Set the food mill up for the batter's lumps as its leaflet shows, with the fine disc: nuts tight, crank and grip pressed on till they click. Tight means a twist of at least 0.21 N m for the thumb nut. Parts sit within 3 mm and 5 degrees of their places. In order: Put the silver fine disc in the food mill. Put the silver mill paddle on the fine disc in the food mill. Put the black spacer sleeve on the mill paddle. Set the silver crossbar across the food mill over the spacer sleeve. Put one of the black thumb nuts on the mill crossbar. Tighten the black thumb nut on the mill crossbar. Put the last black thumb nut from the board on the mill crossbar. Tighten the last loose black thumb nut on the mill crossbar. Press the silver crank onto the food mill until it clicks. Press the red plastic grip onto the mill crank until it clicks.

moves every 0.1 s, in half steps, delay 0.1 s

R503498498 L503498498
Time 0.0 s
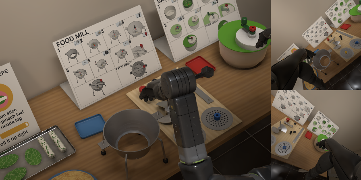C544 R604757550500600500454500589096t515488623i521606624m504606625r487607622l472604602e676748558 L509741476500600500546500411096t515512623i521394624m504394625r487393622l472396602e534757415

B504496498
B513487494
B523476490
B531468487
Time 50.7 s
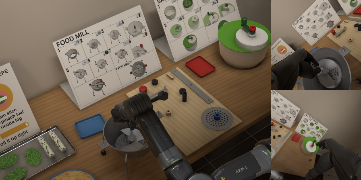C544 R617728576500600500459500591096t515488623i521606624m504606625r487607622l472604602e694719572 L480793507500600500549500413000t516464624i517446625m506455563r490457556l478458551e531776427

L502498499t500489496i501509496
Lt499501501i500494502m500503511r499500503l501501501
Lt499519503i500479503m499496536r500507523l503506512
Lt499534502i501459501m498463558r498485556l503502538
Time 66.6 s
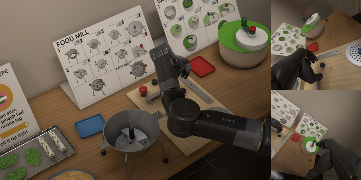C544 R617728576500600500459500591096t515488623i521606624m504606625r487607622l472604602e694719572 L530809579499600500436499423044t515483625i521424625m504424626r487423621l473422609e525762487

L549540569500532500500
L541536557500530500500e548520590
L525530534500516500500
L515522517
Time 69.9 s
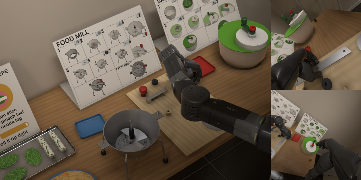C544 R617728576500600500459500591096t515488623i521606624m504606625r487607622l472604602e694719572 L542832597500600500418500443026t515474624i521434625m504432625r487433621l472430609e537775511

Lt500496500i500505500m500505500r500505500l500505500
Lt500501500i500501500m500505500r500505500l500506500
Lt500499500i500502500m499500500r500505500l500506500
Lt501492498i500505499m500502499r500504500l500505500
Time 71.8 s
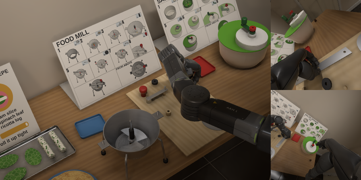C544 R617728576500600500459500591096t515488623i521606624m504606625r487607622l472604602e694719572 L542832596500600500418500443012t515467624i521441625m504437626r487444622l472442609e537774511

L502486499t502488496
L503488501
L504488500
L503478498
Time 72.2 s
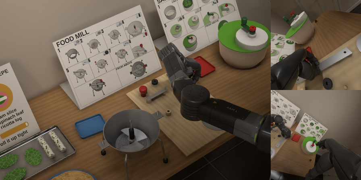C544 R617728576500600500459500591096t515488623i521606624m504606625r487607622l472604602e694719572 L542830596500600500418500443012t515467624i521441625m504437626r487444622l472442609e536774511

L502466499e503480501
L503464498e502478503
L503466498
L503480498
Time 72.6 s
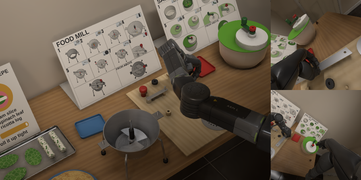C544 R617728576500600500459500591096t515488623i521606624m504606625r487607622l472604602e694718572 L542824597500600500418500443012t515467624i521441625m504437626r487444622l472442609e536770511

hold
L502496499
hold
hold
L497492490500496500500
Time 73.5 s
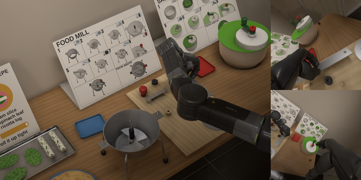C544 R617728576500600500459500591096t515488623i521606624m504606625r487607622l472604602e694719572 L539820592500600500422500438012t515467624i521441625m504437626r487444622l472442609e532768504

L454452427500464500500e466470406
L453452426502462499500
L454452427502462499500
L453454426500464500500
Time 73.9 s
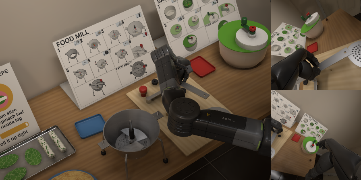C544 R617728576500600500459500591096t515488623i521606624m504606625r487607622l472604602e694718572 L529810577500600501441501419012t515467624i521441625m504437626r487444622l472442609e524762483

L453452426500464500500
L454452427500464500500
L453450426500462500500
L454452427500464500500
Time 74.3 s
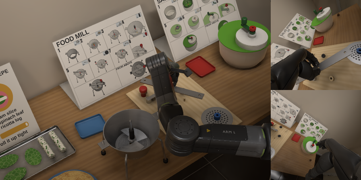C544 R617728576500600500459500591096t515488623i521606624m504606625r487607622l472604602e694719572 L518801561500600502466502406012t515467624i521441625m504437626r487444622l472442609e522761463

L453452426500464500500
L455454429500464500500
L456454431500462500500
L459458432500464500500
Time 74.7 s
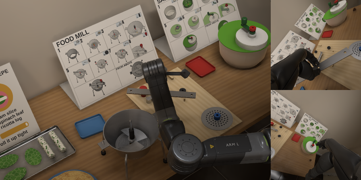C544 R617728576500600500459500591096t515488623i521606624m504606625r487607622l472604602e694719572 L508791546499600503493503400012t515467624i521441625m504437626r487444622l472442609e524763448

L457458433500466500500
L455458429500466500500
L453460426500464500500
L454464427500466500500
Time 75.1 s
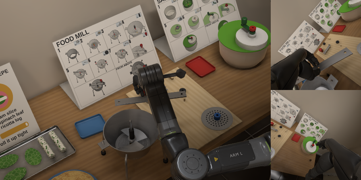C544 R617728576500600500459500591096t515488623i521606624m504606625r487607622l472604602e694719572 L498783531499600503520503402012t515467624i521441625m504437626r487444622l472442609e526766439

L459470432500468500500
L458478434498468501500
L459488436498468501500
L468498447501470502500
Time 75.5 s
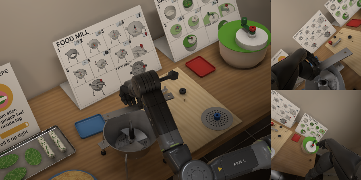C544 R617728576500600500459500591096t515488623i521606624m504606625r487607622l472604602e694719572 L488777515499600503544503410012t515467624i521441625m504437626r487444622l472442609e528769433

L476506461501476502500
L486514476e507516489
Re496502500 L496518489e503518493
L500512496
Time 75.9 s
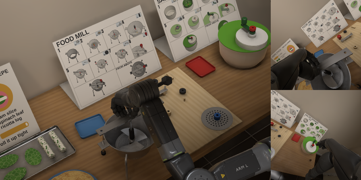C544 R617728576500600500459500591096t515488623i521606624m504606625r487607622l472604602e694719572 L482779506498600503558504419012t515467624i521441625m504437626r487444622l472442609e530773429

hold
hold
hold
L503498501500498500500
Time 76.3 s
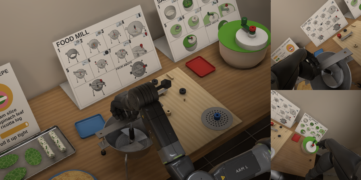C544 R617728576500600500459500591096t515488623i521606624m504606625r487607622l472604602e694719572 L481781506498600503558504419012t515467624i521441625m504437626r487444622l472442609e530774428

L504500502497496499500
L504500502
L504500502
L503502501500498500500
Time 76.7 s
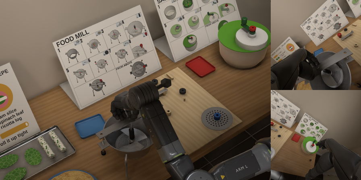C544 R617728576500600500459500591096t515488623i521606624m504606625r487607622l472604602e694719572 L481781506498600501560502420012t515467624i521441625m504437626r487444622l472442609e530774429

L502504499
L502506499500500500500
L503508501
hold
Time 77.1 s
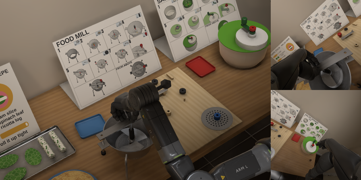C544 R617728576500600500459500591096t515488623i521606624m504606625r487607622l472604602e694719572 L481783506498600501560502420012t515467624i521441625m504437626r487444622l472442609e530774428

hold
L503496498
hold
hold
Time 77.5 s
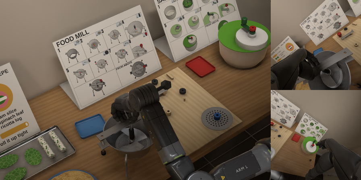C544 R617728576500600500459500591096t515488623i521606624m504606625r487607622l472604602e694719572 L481784506498600501560502420012t515467624i521441625m504437626r487444622l472442609e530774428

hold
L502504499
L502512499
L502516499
L504514500
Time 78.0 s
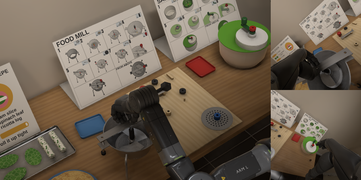C544 R617728576500600500459500591096t515488623i521606624m504606625r487607622l472604602e694719572 L481786506498600501560502420012t515467624i521441625m504437626r487444622l472442609e531775427

L504508500
hold
hold
hold
L502498499499502498500
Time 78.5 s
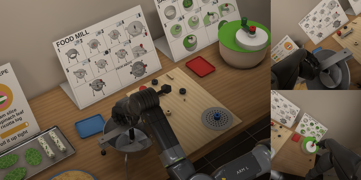C544 R617728576500600500459500591096t515488623i521606624m504606625r487607622l472604602e694719572 L481788506498600501560502420012t515467624i521441625m504437626r487444622l472442609e531776426

L502500499
L503502501
L503504501
L503504501
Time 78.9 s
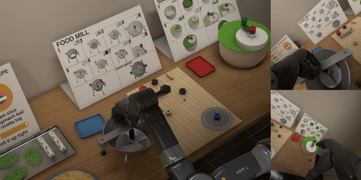C544 R617728576500600500459500591096t515488623i521606624m504606625r487607622l472604602e694719572 L481789506499600501559501419012t515467624i521441625m504437626r487444622l472442609e531776426

L502504499
L502502499
hold
hold
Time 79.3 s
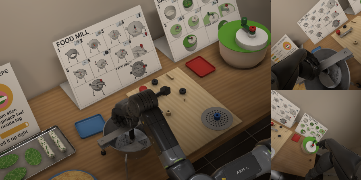C544 R617728576500600500459500591096t515488623i521606624m504606625r487607622l472604602e694719572 L481790506499600501559501420012t515467624i521441625m504437626r487444622l472442609e531776426

hold
L504500500
L504504500
L503508498
L502508499
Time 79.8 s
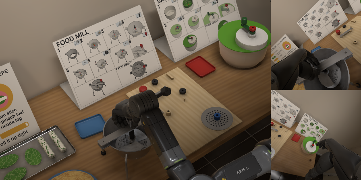C544 R617728576500600500459500591096t515488623i521606624m504606625r487607622l472604602e694719572 L481791506499600501559501420012t515467624i521441625m504437626r487444622l472442609e532776426

L502508499
L504506500498500501500
L504502500
hold
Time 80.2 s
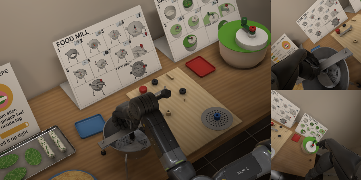C544 R617728576500600500459500591096t515488623i521606624m504606625r487607622l472604602e694719572 L481794506499600500559501420012t515467624i521441625m504437626r487444622l472442609e532777425

hold
Lt502491497i500504498m500503498r500498500l500498500
L502494499t501500499i500496500m500497499r500491501l500491501
Lt501511500i500487500m500491499r500483500l500487501
L503492501t500515501i500485501m500488500r501487500l500485500
Li500488500r501490499l500489499
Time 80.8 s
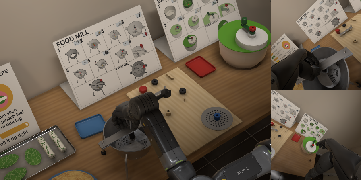C544 R617728576500600500459500591096t515488623i521606624m504606625r487607622l472604602e694719572 L481793506499600500559501420017t515468623i521437625m504434625r487436622l472434610e532777425

Lr500494500l501493499
Li500498500
hold
L502496499
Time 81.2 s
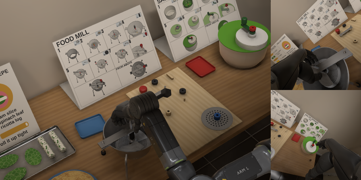C544 R617728576500600500459500591096t515488623i521606624m504606625r487607622l472604602e694719572 L481793506499600500559501420041t515481624i521425625m504425625r487425622l473423609e532776425

L502486499
L503470501
L503444501
L506426506t500501500i500499500m500499500r500499500l500498500
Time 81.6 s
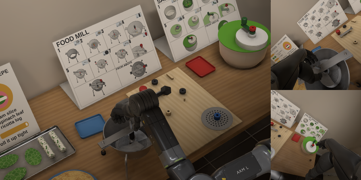C544 R617728576500600500459500591096t515488623i521606624m504606625r487607622l472604602e694719572 L481789506499600500559501420042t515481624i521425625m504425625r487424622l473423609e531776426

L512438535500498500500
L519462566l500499500
L521492585500498500500
L524512593500496500500
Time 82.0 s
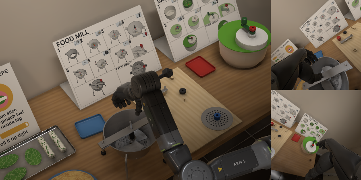C544 R617728576500600500459500591096t515488623i521606624m504606625r487607622l472604602e694719572 L484778516499600500560501420043t515482624i521424625m504424625r487423622l473421609e528769433

L525528595500496500500
L525536592500496500500
L524540590e492478552
L524542590501496502500e492476556
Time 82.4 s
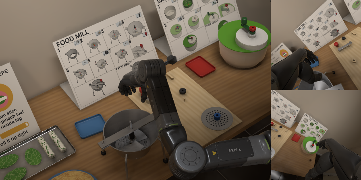C544 R617728576500600500459500591096t515488623i521606624m504606625r487607622l472604602e694719572 L488785536499600499562500422043t515482624i521424625m504424625r487423622l473421609e524763445

L524540590503496501500e493478562
L525540592
L524540590500496500500
L523540589
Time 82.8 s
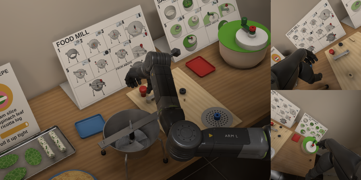C544 R617728576500600500459500591096t515488623i521606624m504606625r487607622l472604602e694719572 L493795556500600500564500423043t515482624i521424625m504424625r487423622l473421609e523759459

L523540589501496502500
L524540590503496501500
L526540589e515498587
L525540588501498502500
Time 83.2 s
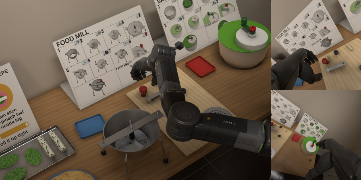C544 R617728576500600500459500591096t515488623i521606624m504606625r487607622l472604602e694719572 L498804576500600500566500425043t515482624i521424625m504424625r487423622l473421609e524758477

L524540590501496502500
L523540589500496500500
L521542578502496499500
L518542561
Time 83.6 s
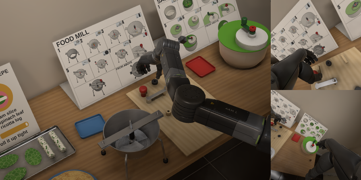C544 R617728576500600500459500591096t515488623i521606624m504606625r487607622l472604602e693719572 L502814596500600499568499427043t515482624i521424625m504424625r487423622l473421609e530760497

L510536536
L506526513
L503512501501500502500
hold
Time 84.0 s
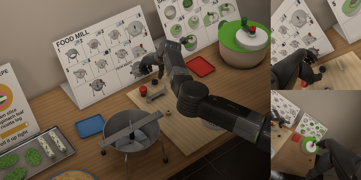C544 R617728576500600500459500591096t515488623i521606624m504606625r487607622l472604602e693719572 L504822603501600500569500427043t515482624i521424625m504424625r487423622l473421609e534765507

hold
hold
L502510499t500499500i500501500r500501500l500501500
L502522499r500502500l500502500
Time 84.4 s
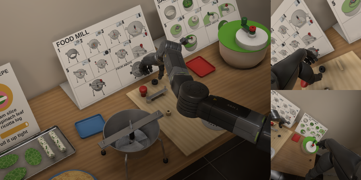C544 R617728576500600500459500591096t515488623i521606624m504606625r487607622l472604602e693719572 L504822603500600500569500427043t515482624i521424625m504424625r487423622l473421609e534765507

L502530499t501495500i500503500m500502500e503510505
L502532499t500499500i500501500e503510505
L502530496
L502522496
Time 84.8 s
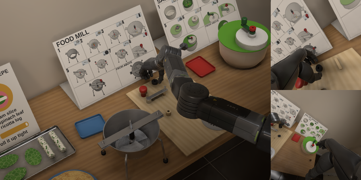C544 R617728576500600500459500591096t515488623i521606624m504606625r487607622l472604602e693719572 L504829603500600500568500427039t515480625i521426625m504425625r487425622l473423609e534767507

L502512499
hold
hold
Lt500497500i500503500m500503500r500503500l500502500
Lt500495500i500505500m500505500r500505500l500504500
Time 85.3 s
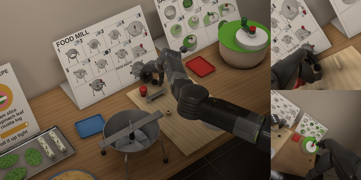C544 R617728576500600500459500591096t515488623i521606624m504606625r487607622l472604602e693719572 L504832603500600500569500427040t515481624i521426625m504426625r487425622l473423609e534769508

Li500505500m500505500r500505500l500504500
Lt500495500i500505500m500505500r500505500l500504500
Lt500495500i500505500m500505500r500505500l500504500
Lt500495500i500505500m500505500r500505500l500504500
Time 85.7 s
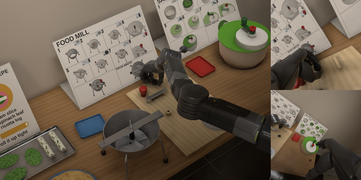C544 R617728576500600500459500591096t515488623i521606624m504606625r487607622l472604602e693719572 L504832603500600500569500427029t515476625i521431625m504431625r487431622l473427609e534769508

Lt500495500i500505500m500505500r500505500l500505500
Lt500499500i500501500m500501500r500506500l500506500
Lt500494498i500503499m501501499l500507500
Lt501489497i499505499m501502499
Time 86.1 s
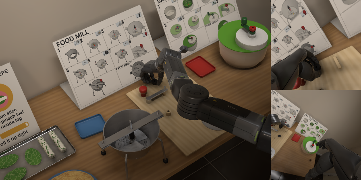C544 R617728576500600500459500591096t515488623i521606624m504606625r487607622l472604602e693719572 L504832603500600500569500427023t515473625i521435626m503435626r487438622l472433609e534769508

Lt501486496i499507498m500504498
hold
L503494498i500508498m500506498r500501500l500501500
L503486498
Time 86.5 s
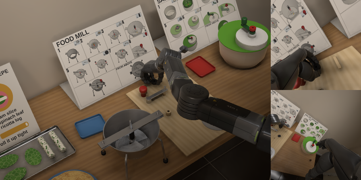C544 R617728576500600500459500591096t515488623i521606624m504606625r487607622l472604602e693719572 L504832603500600500569500427021t515471624i521435626m504435625r487440622l472438609e534769508

L502476499t501490498i500507498m501505499
L502462499t500492498i500506498m501504499
L503454498
L503458498i499505499
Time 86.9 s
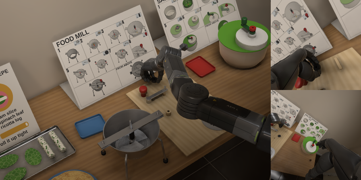C544 R617728576500600500459500591096t515488623i521606624m504606625r487607622l472604602e693719572 L504828603500600500569500427021t515471624i521436625m504435626r487441622l472439609e534767507

L503468498
L502482499
hold
hold
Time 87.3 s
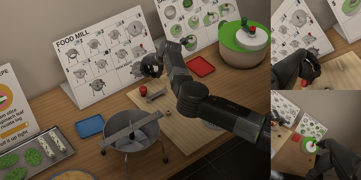C544 R617728576500600500459500591096t515488623i521606624m504606625r487607622l472604602e693719572 L504821602500600500569500427021t515472624i521436626m504435626r487441622l472439609e534765506

hold
L502486492500498500500t501490497
L497474483500496500500i500506498
L489460467500490500500
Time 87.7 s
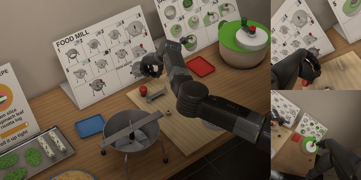C544 R617728576500600500459500591096t515488623i521606624m504606625r487607622l472604602e693719572 L503820601500600500569500428021t515471624i521435626m504435626r487441622l472439609e534764506

L483456452500482500500t501489498m500504498e485470464
L478456441500472500500
L475460436500464500500
L473460428498462501500t502488497m500505499
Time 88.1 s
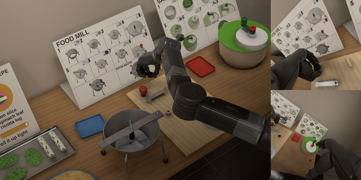C544 R617728576500600500459500591096t515488623i521606624m504606625r487607622l472604602e693719572 L499811591500600500580500440021t515471624i521436625m504435625r487441622l472439609e530758498

L471458424498462501500t502487496i499507498
L468456419500462500500
L469458418500462500500m500505498
L469458418499462498500t500488497e493484457
